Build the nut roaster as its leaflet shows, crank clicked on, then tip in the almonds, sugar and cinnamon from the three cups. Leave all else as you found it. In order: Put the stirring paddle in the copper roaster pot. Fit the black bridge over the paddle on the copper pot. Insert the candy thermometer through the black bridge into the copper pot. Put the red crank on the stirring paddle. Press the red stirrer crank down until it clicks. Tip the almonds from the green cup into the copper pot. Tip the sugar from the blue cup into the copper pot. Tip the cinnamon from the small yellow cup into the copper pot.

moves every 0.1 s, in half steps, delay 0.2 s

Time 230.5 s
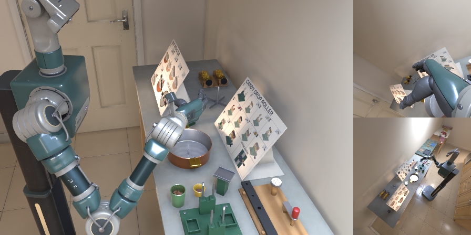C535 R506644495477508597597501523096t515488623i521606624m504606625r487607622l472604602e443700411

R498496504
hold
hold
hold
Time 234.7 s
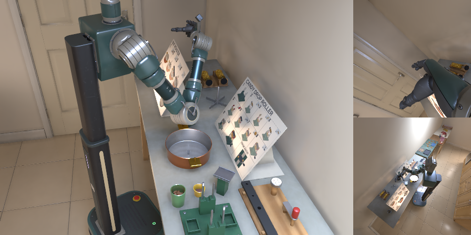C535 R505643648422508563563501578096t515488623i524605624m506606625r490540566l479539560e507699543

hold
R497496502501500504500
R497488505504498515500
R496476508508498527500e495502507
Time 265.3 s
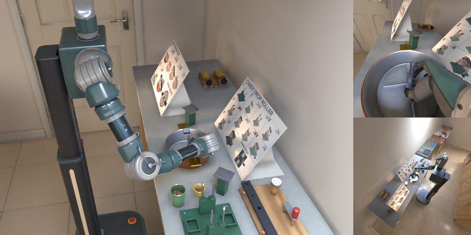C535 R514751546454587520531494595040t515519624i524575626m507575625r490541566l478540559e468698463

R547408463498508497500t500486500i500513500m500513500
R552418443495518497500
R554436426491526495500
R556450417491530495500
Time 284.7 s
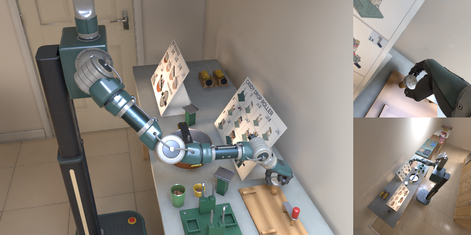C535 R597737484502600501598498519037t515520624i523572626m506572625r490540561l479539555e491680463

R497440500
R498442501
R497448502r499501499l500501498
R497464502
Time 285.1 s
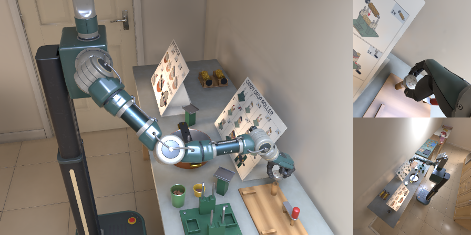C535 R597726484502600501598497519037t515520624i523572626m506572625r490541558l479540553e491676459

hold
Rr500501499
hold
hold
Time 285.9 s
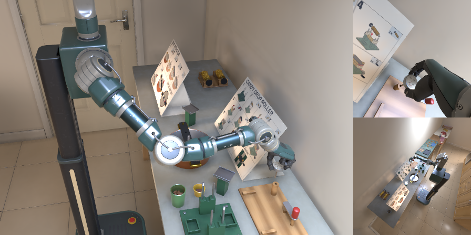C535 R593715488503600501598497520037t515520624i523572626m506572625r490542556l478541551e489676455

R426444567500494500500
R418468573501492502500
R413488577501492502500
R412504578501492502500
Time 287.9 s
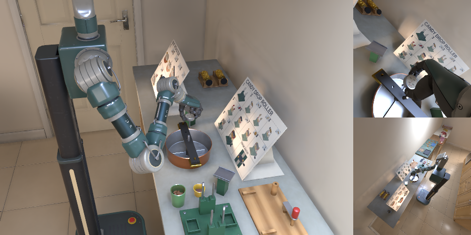C535 R512714560503600502590496543037t515520624i523572626m506572625r490542556l478541551e471700474

R497524502
R498510501
hold
hold
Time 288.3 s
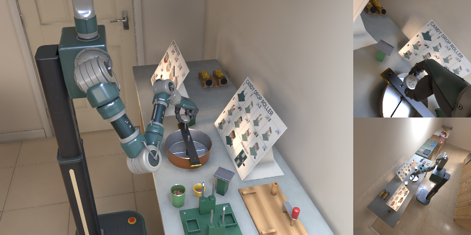C535 R510718562503600502590496544037t515520624i523572626m506572625r490542556l478541551e469701474

R500506500500500503500
R502512499500502503500
R502516499
R498514501
R497514502
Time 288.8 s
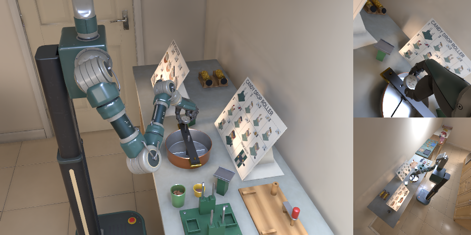C535 R510720562502600502590498543037t515520624i523572626m506572625r490542556l478541551e469702474

R497516502
R498524501
R497530500
R496536501
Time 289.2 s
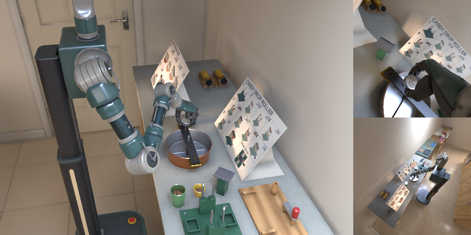C535 R510723562502600502590498543037t515520624i523572626m506572625r490542556l478541551e467702473

R497536502
R498536501
R498534501
R498526501
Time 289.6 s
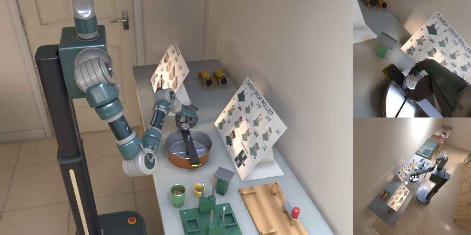C535 R510730562502600502590498543037t515520624i523572626m506572625r490542556l478541551e464703472

R498516501
hold
hold
Rt501510499i499494499m500495499r500501500
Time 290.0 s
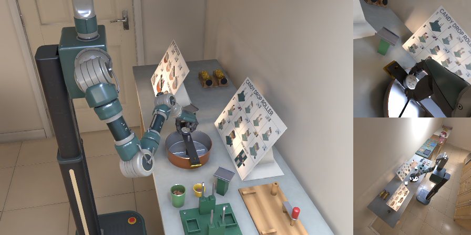C535 R511735562502600502590497543037t515520624i523572626m506572625r490542556l478541551e463703472

Rt500503500i500498500m500498500
Rt500499500i500501500m500501500r500499500
Rt500499500i500502500r500499500
Rt500499500i500502500m500502500
Rt500498500i500503500m500503500
Rt500495500i500506500m500506500r500500501l500499501
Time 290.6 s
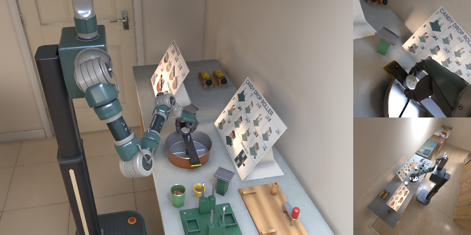C535 R510735562502600502590498543041t515517624i523574626m506573625r490542556l478541551e463703472

Rt500490500i500511500m500511500r500498503l501498503
Rt500492500r500499506l500499505
Rl500499504
Rr500500503
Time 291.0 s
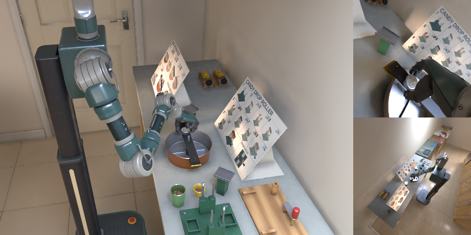C535 R510735562502600502590498543059t515510625i524584626m506583625r490540559l479539553e463703472

Rr500500502l500500503
Rr500500502
Rr500500502
Rr500500502l501500502
Rr500500502
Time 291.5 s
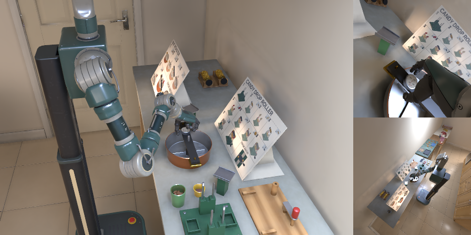C535 R510735562502600502590498543062t515508624i524585626m506585625r490540564l478539558e463703472

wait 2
R497452500t501503500i500499500m500499500e520492502
R501410494500502500500t501507500i500497500m500497500r500500499l500500499e534486504
R521404468506510498500t500502500i500499500m500499500r500500501l500499500
R541436436512522496500t500499500
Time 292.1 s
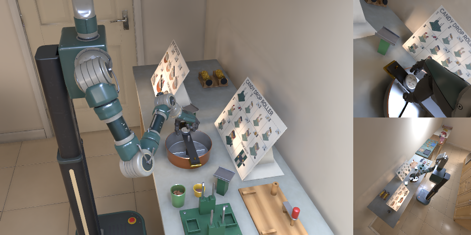C535 R510729562502600502590497543061t515509624i524585626m506585625r490540566l479539559e466702472

R557464411516530495500m500501500r500500501l500500501
R562480404518532493500
R563488403518534493500
R565492402518534493500e471474431
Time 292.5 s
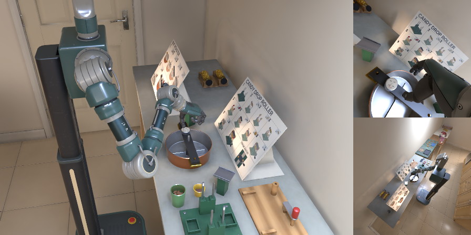C535 R519718548505599510596492528059t515510625i524584626m506584625r490540566l478539560e464699460

R565494402518534493500e470474434
R565496402518534493500e469474443
R565496402519536492500e470478453
R563498403519536492500
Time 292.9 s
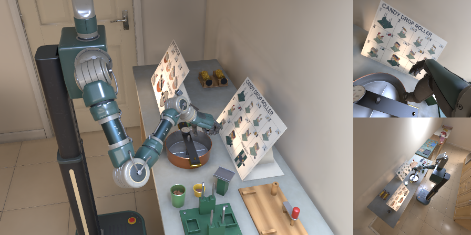C535 R533716528513597521599486503059t515510624i524584626m506584625r490540566l478539560e458694448

R563500403518534493500
R563502403518534493500
R565502402518536493500
R563506403518536493500
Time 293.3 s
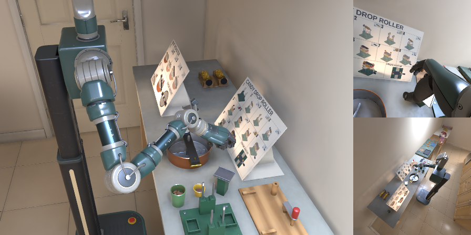C535 R547715509523593530596483478059t515510624i524584626m506584625r490540566l478539560e453691441

R565506405518534493500e495498497
R565510405518534493500
R563508403517536492500
R562512404517536492500
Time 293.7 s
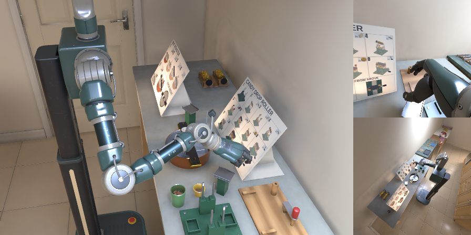C535 R561717489535587535587484453059t515510624i524584626m506584625r490540566l478539560e452691441

R562512404518534493500e518508516
R563514406519534492500e528504519
R563514406519534492500e536504523
R562518407518536493500e542504530
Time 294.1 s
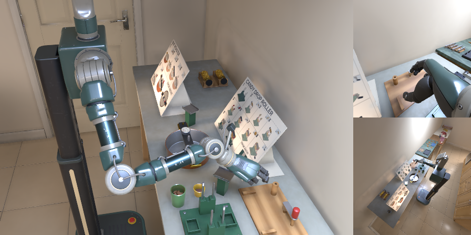C535 R575719469547581536572488432059t515510624i524584626m506584625r490540566l478539560e455692444

R560518411516534495500e548502531
R556516419513530494500e552496530
R544514434512526496500e547494527
R534510450509520495500
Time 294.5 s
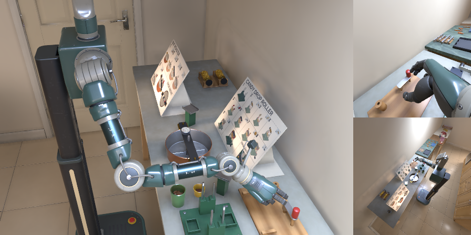C535 R588723450558574534554496416059t515510624i524584626m506584625r490540566l478539560e464693450

R517506473505512496500
hold
hold
R497496502
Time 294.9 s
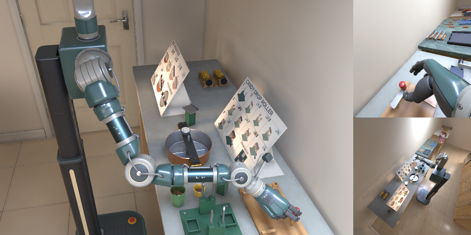C535 R595725441564570531544500410059t515510624i524584626m506584625r490540566l478539560e469692453

hold
R504506505t500505500i500495500m500495500
R514522512500500503500i500490500
R521534517t500505500i500496500m500495500
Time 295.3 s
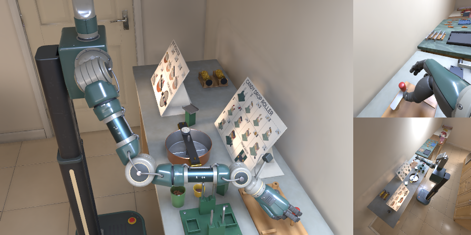C535 R595725440564570531544500410059t515510624i524584626m506584625r490540566l478539560e469692453

R523540520500498503500t500504500i500495500m500495500
R521538517t500504500m500495500
R521532514t500504500
R519526511t500502500i500498500m500499500
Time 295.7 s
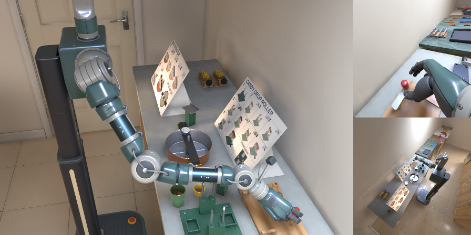C535 R600732444563571532545501410046t515515625i524577626m506577625r490540566l478539560e475691459

R513520510t500509499i500495499m500496499r500500498l501500498
R508512507t500502500i500498500m500499500r500500499l501500500
Ri500501500
Rt500497500m500502500r500500501l500500501
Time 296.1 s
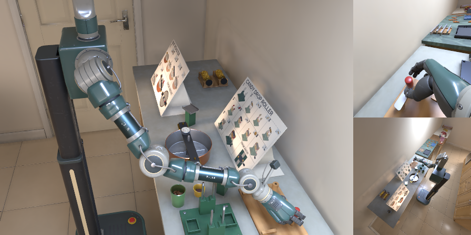C535 R604738445563571531545500410036t515521624i524572625m506573625r490540566l479539559e480690463

hold
hold
Rt500503500i500496500m500498500
Rt500505500i500494500m500496500
hold
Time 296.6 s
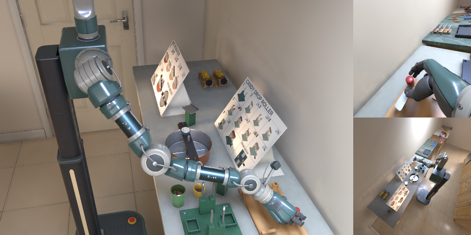C535 R604738445563571531545500410040t515520624i524574626m506574625r490540566l479539560e481690463

Rt500504500i500494500m500496500
Rt500504500i500494500m500496500
Ri500494499m500496500
Rt500504500i500494499m500496500
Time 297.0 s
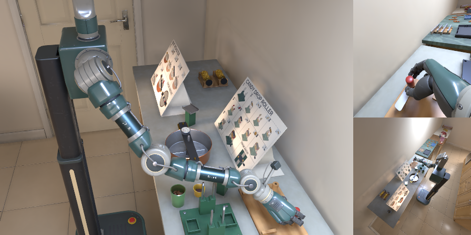C535 R604738445563571531544500410029t515525624i524567626m506570625r490540566l479539560e481690463

Rt500504500i500495500m500496500
Rt500501500i500498500m500496500
Rt500499500i500502500m500496500
Rm500496501
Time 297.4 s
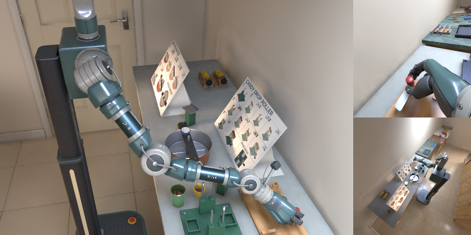C535 R604738445563571531544500410020t515528625i524562626m506565625r490540566l479539560e481690463

Rt500504499i500497499m501500500
Rt501512497i499493498m500496498r500500498l500500498
Rt501514496i499492498r500500497l501500497
Rt501511498i499494499
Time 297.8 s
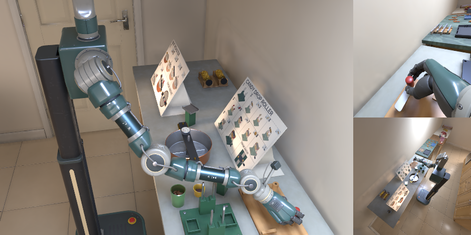C535 R604738445563571531544500410020t515527624i524562625m506563626r490540566l479539560e481690463

Rt501512497i499493499m500495498r500500497l501501497
Rt501514496i499492498m500494497r500500497
R497490502t501515496l500500498
R497480502t501516495i498491497m500493497r500500497l500500498
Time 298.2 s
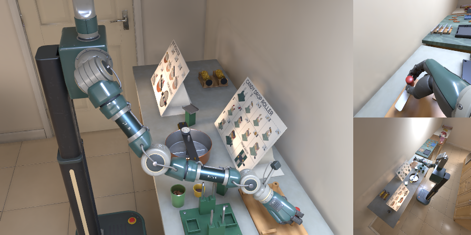C535 R604738445563571531544500410018t515529624i524561626m506563625r490540562l479540556e481690463

R497466502l500500498
R496458501t502517495i498491497m499492497r500500497l500501498
R496452501r500501497l500501498
R498448501i498490497l500501498
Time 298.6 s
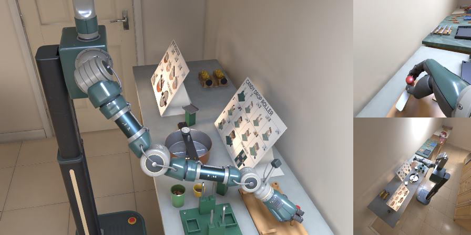C535 R604734446563571531544500410017t515529624i524561625m507563625r491540559l479540554e479690461

R498436501t503520494i498489496m500491497e501486479
R498424501t503521493r499501499l500501499e501484476
R497416502e504484476
R498416504i498489496m500491496r499502499
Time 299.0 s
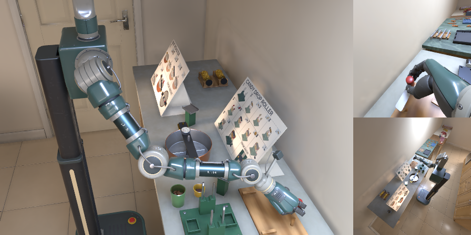C535 R604723445563571531544500410017t515529624i524560625m506562625r491541557l479541551e478688457

R498416504
R498416501
R498416501
R497420500
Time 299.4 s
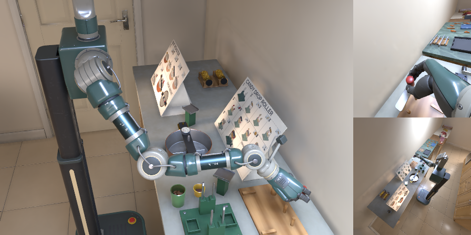C535 R604706446563571531544500410017t515529624i524560625m506562625r490543556l478542551e479685454

R497446502
hold
hold
hold
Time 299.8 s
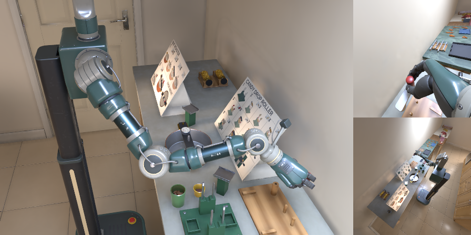C535 R604694445563572531544500410017t515529624i524560625m506562625r490543556l478542551e481683453

B499502498
B494508494
B487517487
R493494503500500500500 B479527479
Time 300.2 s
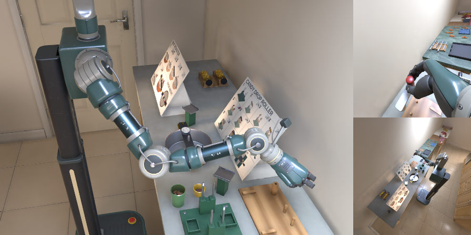C535 R603694445563571531544501410017t515529624i524560625m506562625r490543556l478542551e480683453

B473536472
Rt504521493i498488496m499491497 B467543466
B463549462
B460553458
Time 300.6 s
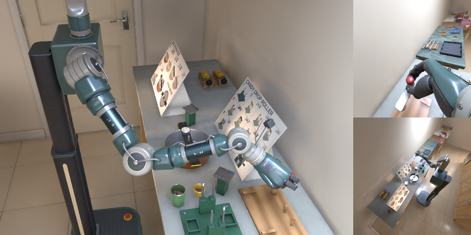C535 R583693443565571527537501407017t515529624i524560625m506562625r490543556l478542551e461683459

B459556456
B459558455
B459557456
B460555457
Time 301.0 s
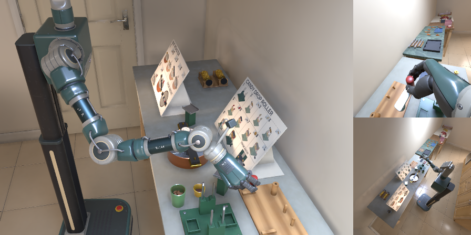C535 R551694441567572518526501403017t515529624i524560626m506562625r490543556l478542551e432683473

B462551460
B466546464
B471539470
B477531476
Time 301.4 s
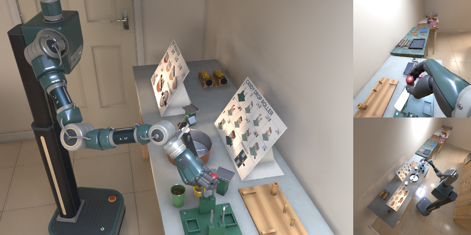C535 R521694444569572511515501401017t515529624i524560625m506562625r490543556l478542551e407683489

B483522482
B490513489
hold
hold
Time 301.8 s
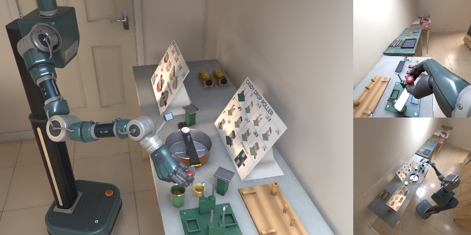C535 R507694446570572507509501400017t515529624i524560625m506562625r490543556l478542551e395682498

hold
hold
hold
hold
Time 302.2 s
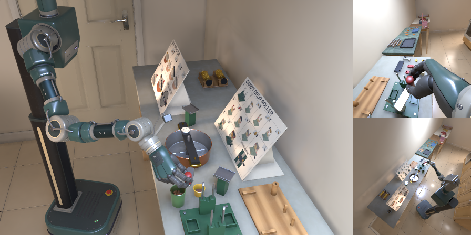C535 R507694446569572507509501400017t515529624i524560625m506562625r490543556l478542551e395683497

hold
hold
hold
hold
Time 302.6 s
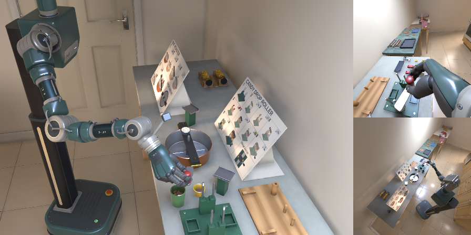C535 R507694446570572507509501400017t515529624i524560626m506562625r490543556l478542551e395683497

R502494547500496500500
R507492592500490500500
R509494621500488503500
R510496618500488503500
R510502615501488502500t503521493i498487495m500492497e500522526
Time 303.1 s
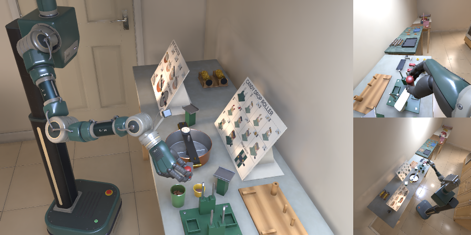C535 R508693457569572510513501401017t515529624i524560626m506562625r490543556l478542551e394687501

R509508613500486500500e500520526
R507512612500486500500e502522529
R509516613500488503500e507524535
R509520613500488503500e509522537
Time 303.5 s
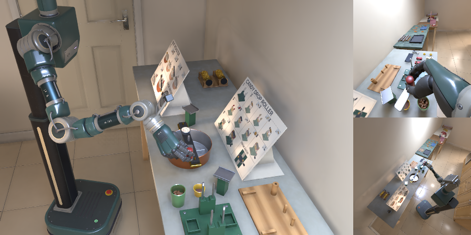C535 R510694481567572515521501402016t515529624i525560625m506562625r490543556l478542551e394692507

R511522614500488500500e508522539
R509528611500488500500e507522541
R508532609501488502500e508520542
R508534606501488502500e507518543
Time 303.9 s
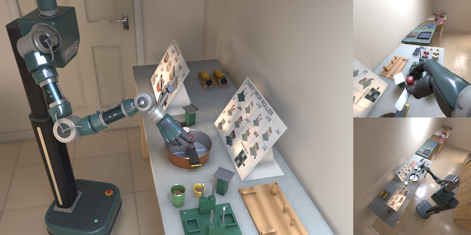C535 R512699503565573520529501404016t515529624i525560625m506562625r490543556l478542551e396696515

R508536603501488502500e507518543
R507538589498490501500e504516537
R505538570498492501500
R501536540500494500500
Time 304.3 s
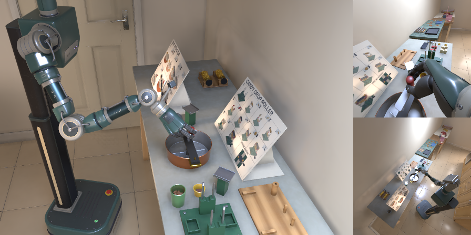C535 R514706524562574526537501407016t515529624i525560625m506562625r490543556l478542551e397700524

R498534517
R498522504
hold
hold
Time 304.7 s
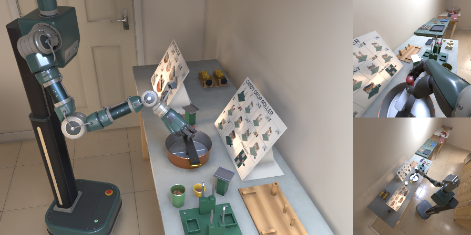C535 R515714531561574528540501408016t515529624i525560625m506562625r490543556l478542551e395702527

hold
R499504498498502501500
R499508496497502502500
R500512497
R500512500498500501500
